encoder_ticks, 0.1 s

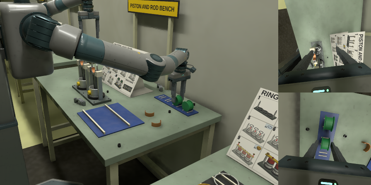R joints 67 22 -66 57 64 -90 -60, 760 -228 44, 0 0 -100, -100 -1 0, 54. L joints 93 65 -74 117 100 -107 145, 501 380 329, 0 0 -100, 100 3 0, 100. Torso joints 801. Base. Camera -131 -1160 604, 51 77 -38, 83 -55 1
2808,2302,1301,2701,2776,1023,1360,54,3110,2791,1211,3375,3189,836,3693,100,801,0,0,2048

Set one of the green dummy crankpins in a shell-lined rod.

2808,2302,1301,2699,2777,1022,1359,14,3110,2791,1211,3375,3189,836,3693,100,801,0,0,2048
